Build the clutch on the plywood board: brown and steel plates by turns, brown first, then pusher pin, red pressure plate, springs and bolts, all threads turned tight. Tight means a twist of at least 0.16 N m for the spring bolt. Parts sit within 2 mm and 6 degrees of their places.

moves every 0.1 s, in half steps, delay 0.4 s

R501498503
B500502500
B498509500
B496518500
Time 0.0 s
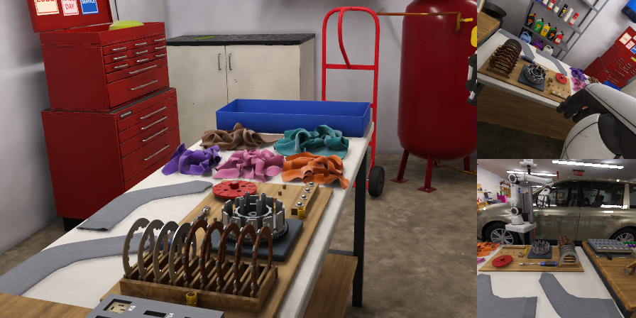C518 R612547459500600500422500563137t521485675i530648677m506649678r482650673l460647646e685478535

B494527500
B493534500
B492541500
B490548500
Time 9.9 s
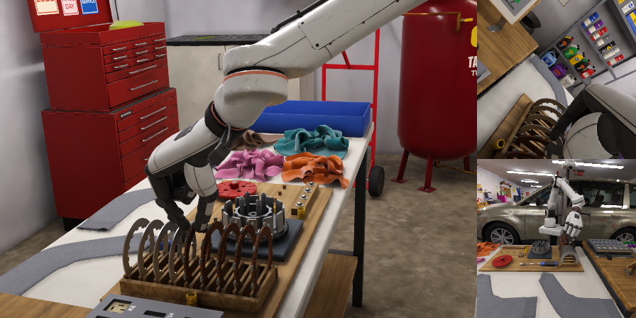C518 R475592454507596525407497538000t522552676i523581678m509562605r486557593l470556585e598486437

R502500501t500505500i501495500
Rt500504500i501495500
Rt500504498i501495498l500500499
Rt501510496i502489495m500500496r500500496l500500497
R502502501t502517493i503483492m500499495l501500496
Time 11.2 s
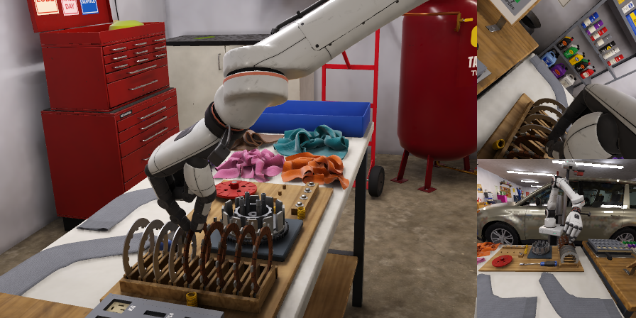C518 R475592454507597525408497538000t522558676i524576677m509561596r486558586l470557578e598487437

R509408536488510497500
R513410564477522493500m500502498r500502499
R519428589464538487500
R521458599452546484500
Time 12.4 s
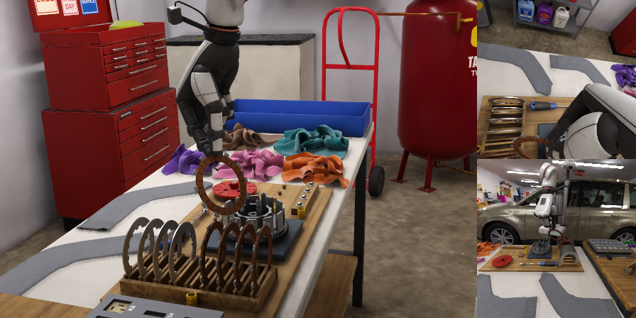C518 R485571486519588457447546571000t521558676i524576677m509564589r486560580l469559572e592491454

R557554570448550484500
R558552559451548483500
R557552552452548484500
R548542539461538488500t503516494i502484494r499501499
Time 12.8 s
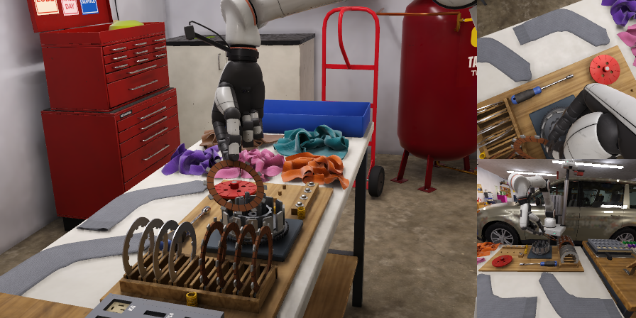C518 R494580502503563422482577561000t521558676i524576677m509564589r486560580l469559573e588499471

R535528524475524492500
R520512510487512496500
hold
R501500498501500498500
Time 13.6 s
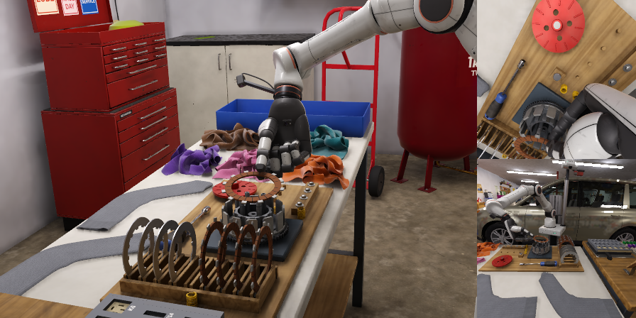C518 R508592516468523408514597520000t522558676i523576678m509564589r485561580l469559572e591510491

R503518499504502495500
R502526496505502494500
R501528498504502495500
R501524498
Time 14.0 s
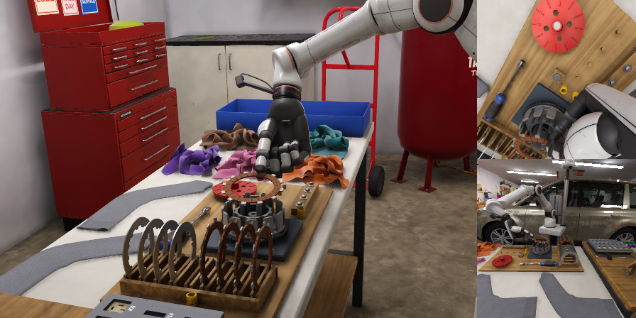C518 R508593516469524408514597521000t522558676i523576678m509564589r485561580l469559572e591510491

R503518499
R503512499
hold
R500500500503500499500
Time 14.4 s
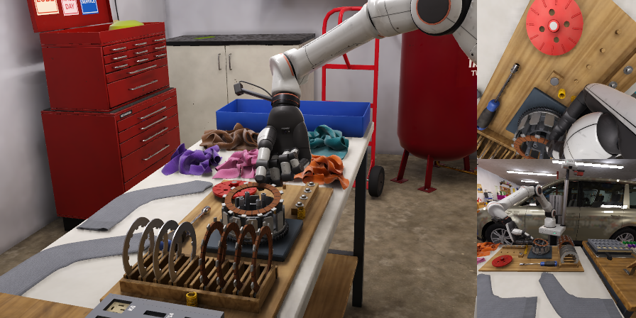C518 R508600516468528409518596523000t522558676i523576678m509564589r485561580l469559572e590511491

hold
R503498499500500500500
R503498499t504515495i503484494
Rt502507498i501492498
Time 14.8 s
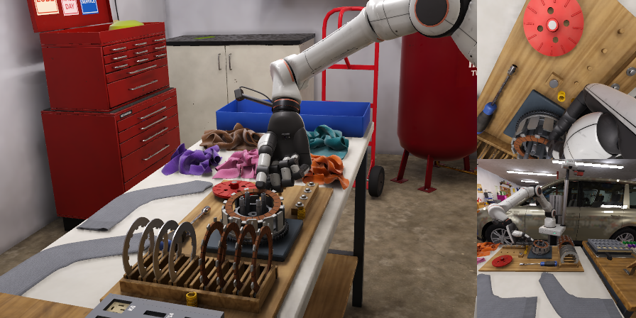C518 R508602516468529410518595524000t522558676i523576678m509564589r485561580l469559572e590511492

R501494498t499500500i500501500
R501492503503500499500t500499500
R502490510510500498500t500499500i500502500
R504488511524500492500t501498500i500502500
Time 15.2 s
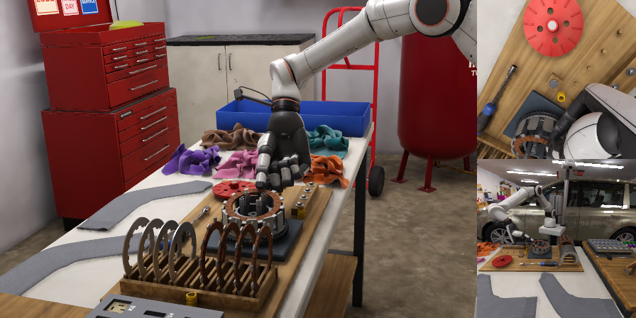C518 R508601516468529410518595524000t522557676i523576678m509564589r485561580l469559572e590511492

R505490507540500486500t500497500i499503500
R501496498547500485500
R499508493545500486500t500497500i500503500m500500503r500499502l500499502
R497516492532500489500i500502500m500498509r500497509l501497508
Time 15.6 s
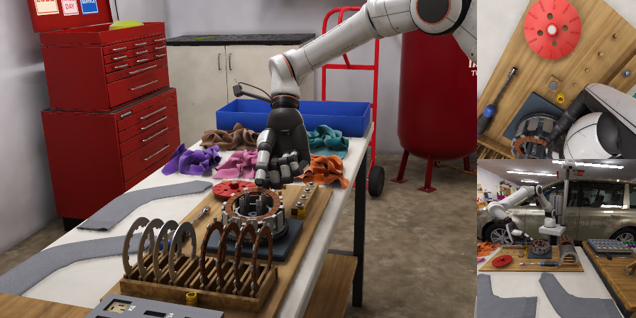C518 R508600518469537412521592532000t522556676i523578678m509564589r485561580l469559572e590509489

R500518496516500494500t500498500i500502500m500499506r500499507l500499506
R503512499m499499509r500499504l501499503
R503504499t500499500m499500508r500500503l501500502
Rl501500502
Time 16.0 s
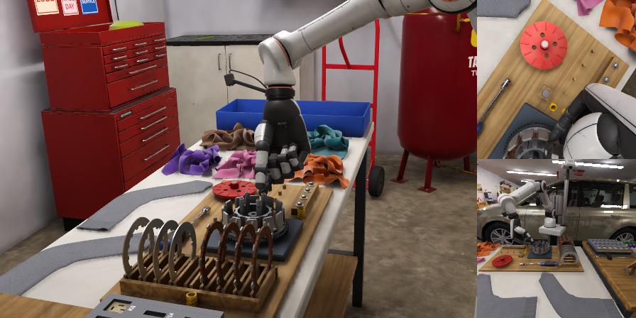C518 R508603518474563426529578556000t521552676i523581678m509564591r485560581l469558574e592501480

Rr500500503l500500502
Rm500500502r500499505l501499504
R503490499t500501500i500499500
R504480502t501507498i501493498m500500498r500499500l501500501
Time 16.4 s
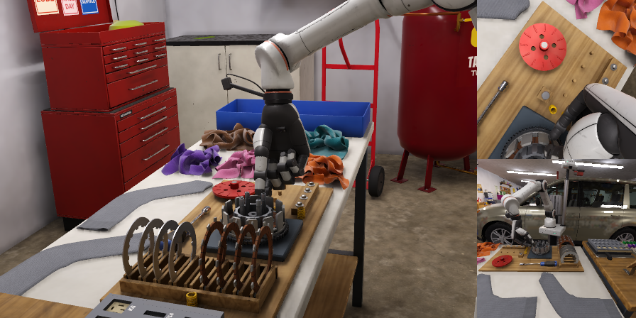C518 R508605518475566429530575559000t521551676i523583678m509562603r486558589l469557580e591500478

R498462499504496500500t500501500i500498500m500499500r500499500l500500501
R493442492508488502500t501506498i501494498m500500498r500500498l500500498
R480434472516476503500t499497501i499503501m500500501r500500501l500500501
R466444450524462505500t500502499i500497499m500500499r500501500l501500500
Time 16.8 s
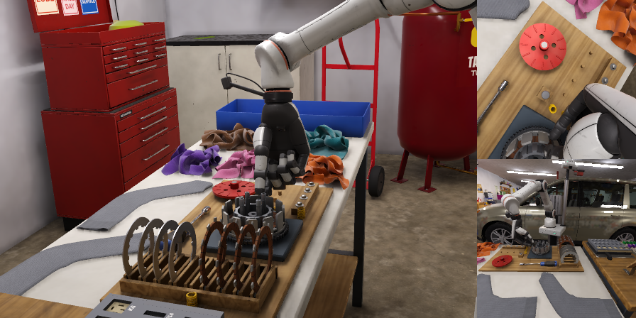C518 R508604518475566429530575559000t522551676i523582678m509562605r486557594l470556584e591500478

R454458431532452507500t500507498i501492498m500500496r500501497l501501497
R448472419536446509500t499496501i499503501m500500501r500500501l501500501
R449480413539442508500t500500501i500501500m500500501r500500501l500500501
R449484413538442509500t499496502i499506502m500500503r500500503
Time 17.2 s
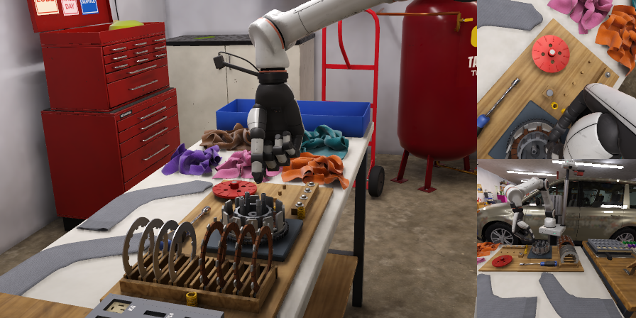C518 R504591513485574434517568572000t522554675i523579677m509562604r486557593l470556584e593495470

R450484411538444509500t500498501r500500501l500500501
R451486409539444510500m500500501
R452486410539444512500
R454488411537444511500
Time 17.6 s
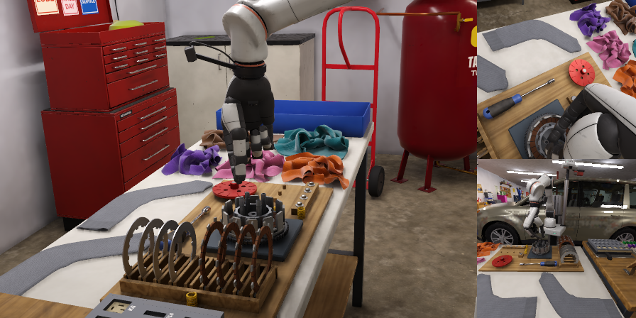C518 R493587497506589456479544587000t521554676i523578677m509562604r486557593l470556584e594490457

R457488410537442511500
R459490411537444511500
R462500417535448510500
R466516423531450509500
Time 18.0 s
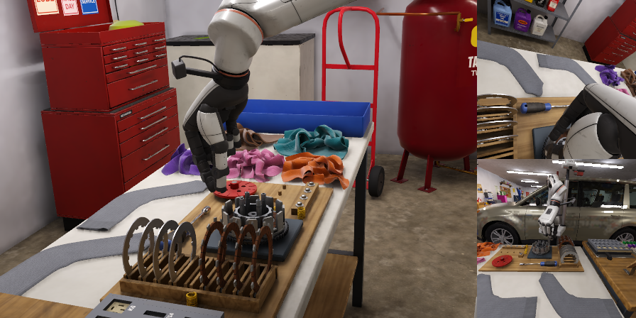C518 R482585479512599489439516578000t521552677i523581679m509562605r486557594l470556585e596487446

R472532438525460508500
R483544461515474505500
R494546481507486503500
R500536496
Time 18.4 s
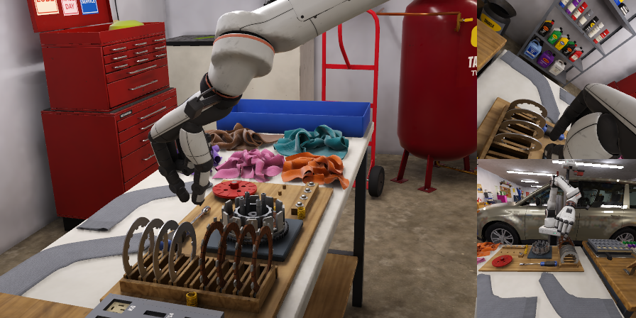C518 R472585462505598520412495548000t521552677i523581679m509562605r486557594l470556585e598486439

R504524502
R504514502499500502500
R504506502
hold
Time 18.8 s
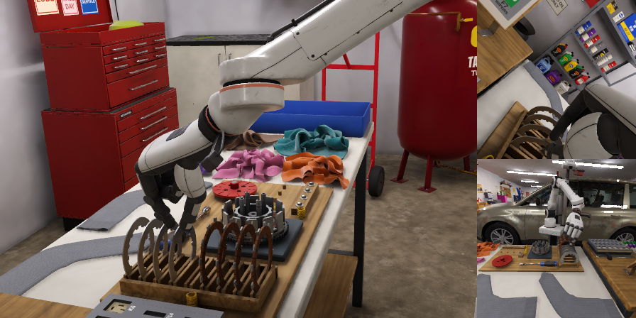C518 R469594456500596528407489536000t521552677i523581679m509562605r486557594l470556585e595488437

hold
Rt500501500i500498500
Rt500505500i501494500
R502496501i501494500
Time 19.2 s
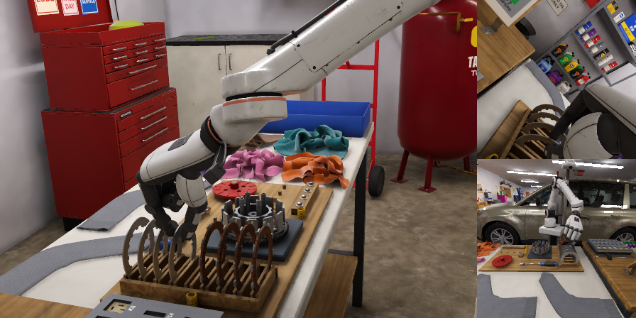C518 R469596456499596528407489535000t521552677i523581679m509562605r486557594l470556585e594488437

Rt500505500i501494499
Rt500501500i500497499
R502498501t501507497i501491497m500500498r500500498l500500498
Rt501514494i502485494m500500495r500500496l501500496
Rt502519493i504481493r500500496
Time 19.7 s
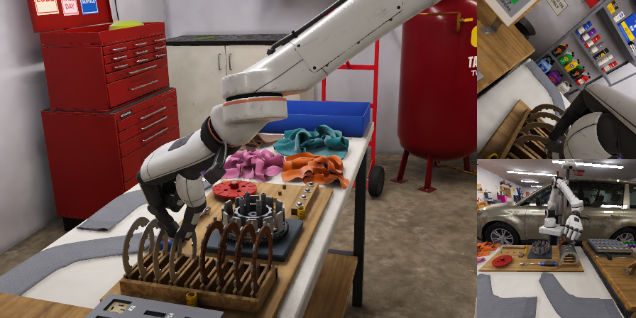C518 R469596456499596528407489536000t521555677i523577679m509562605r486557594l470556585e594488437

Ri503482493m500500495r500500496l501501496
Rm500500496r500500496l501501496
R502496501t501517494m500500496r500501496
R501496503m500500496r500501496l500501497
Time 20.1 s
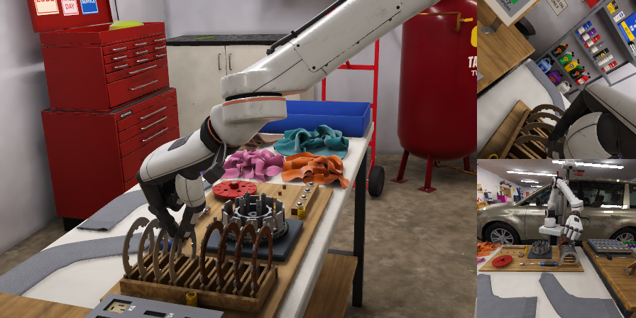C518 R469596457499596528407489536000t521556676i523574678m509562601r486557591l470556582e594488437

Rm500500496r500501496l500501497
Rm500500496r500501496l500501497
Rm500500496r500501496l500501497
R502490501
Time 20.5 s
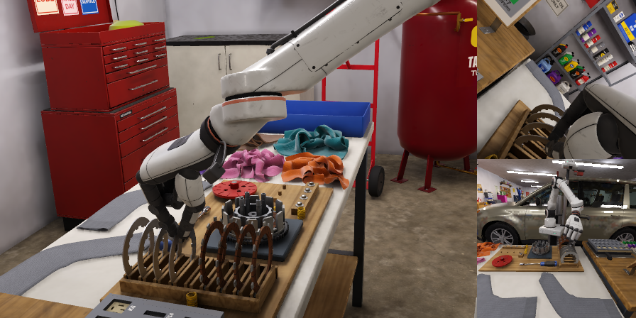C518 R469596457499596528407489536000t521557676i523574678m509562596r486558585l470557577e594488437

R502482501m500502498r499502498l500501498
R504464502
R505444504
R507424512496504498500
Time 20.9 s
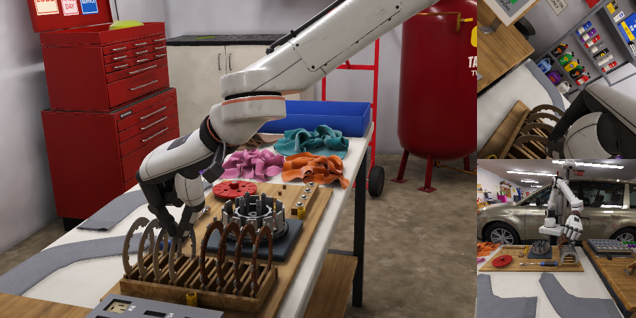C518 R469596457499596528407489536000t521557676i523574678m509562591r486559581l469559573e594488437

R509408527492508498500
R516406550482520496500
R522414573471534490500
R528444585460544487500
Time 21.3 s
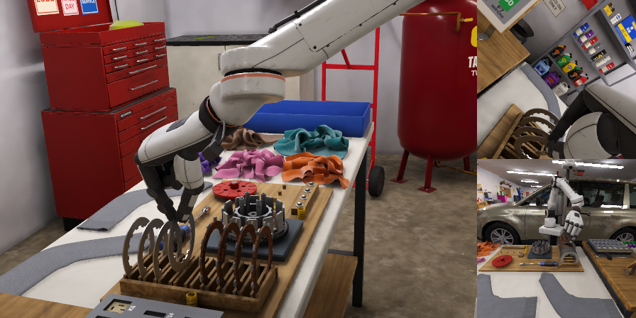C518 R469585458500596527408489537000t521557676i523574678m509564590r486560580l469560572e598486437

R531476586453550486500
R536506586452554485500
R539524585454556484500
R543532585454556484500
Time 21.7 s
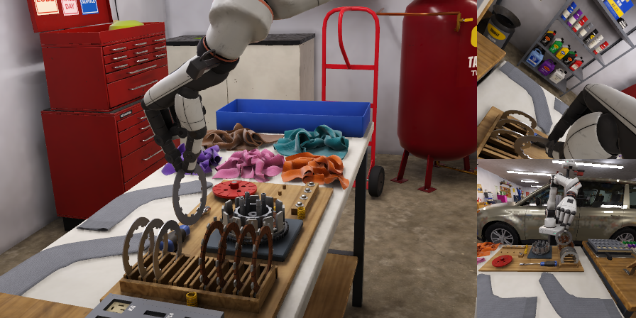C518 R473569469507599511416500554000t521557676i523574678m509564590r486560580l469560572e601485441

R546534580453554486500
R552538581452554485500
R556540576452554485500
R561542572454554484500
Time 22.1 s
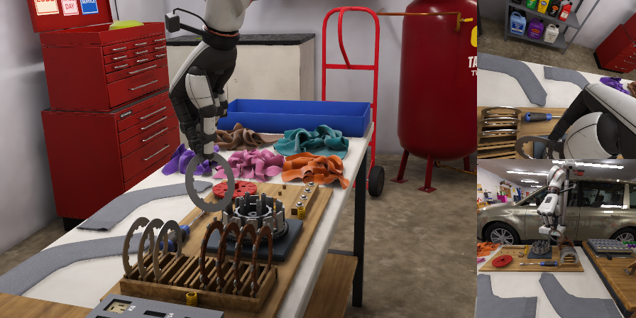C518 R481571485513595471445531578000t521557676i523574678m509564590r486560580l469560572e595488450

R562544568454554484500
R562544561453550486500
R562544555455548487500
R553536541463540489500
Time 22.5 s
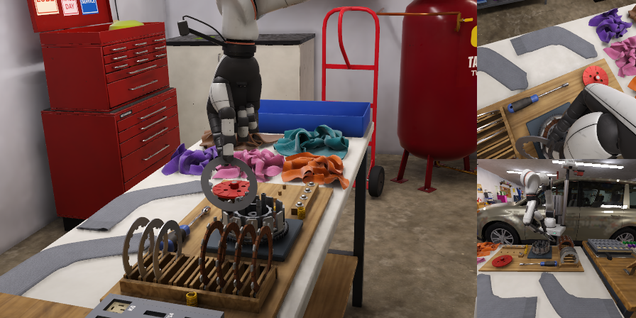C518 R492578500501577436483563575000t521557676i523574678m509564590r486560580l469560572e591494463

R539524525475528492500
R521512512487514494500
hold
R503500499
